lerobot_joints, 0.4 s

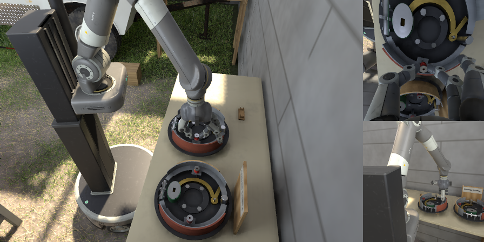R joints 14 20 -20 118 1 47 -52, 469 -247 121, 6 -1 -100, 100 -5 6, 14, tips 0 -20 175, 30 91 177, 0 18 178, -30 90 178. Torso joints 770. Base. Camera 367 -839 827, 5 69 -73, 100 -7 0
{"j1.pos": 14.3, "j2.pos": 20.3, "j3.pos": -20.3, "j4.pos": 117.8, "j5.pos": 0.8, "j6.pos": 47.1, "j7.pos": -52.1, "grip.pos": 9, "thumb_x.pos": 0.0, "thumb_y.pos": -19.5, "thumb_z.pos": 175.4, "index_x.pos": 30.3, "index_y.pos": 91.0, "index_z.pos": 177.4, "middle_x.pos": 0.0, "middle_y.pos": 17.6, "middle_z.pos": 177.5, "ring_x.pos": -30.3, "ring_y.pos": 90.5, "ring_z.pos": 178.0, "t1.pos": 769.7, "forward.pos": 0.0, "left.pos": 0.0, "turn_left.pos": 0.0}

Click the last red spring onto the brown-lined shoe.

{"j1.pos": 15.3, "j2.pos": 20.8, "j3.pos": -19.6, "j4.pos": 118.4, "j5.pos": 2.5, "j6.pos": 45.7, "j7.pos": -53.3, "grip.pos": 0, "thumb_x.pos": 0.0, "thumb_y.pos": -7.8, "thumb_z.pos": 170.9, "index_x.pos": 30.3, "index_y.pos": 94.0, "index_z.pos": 175.9, "middle_x.pos": 0.0, "middle_y.pos": -1.6, "middle_z.pos": 169.4, "ring_x.pos": -30.3, "ring_y.pos": 93.3, "ring_z.pos": 177.0, "t1.pos": 769.7, "forward.pos": -0.1, "left.pos": 0.0, "turn_left.pos": 0.0}
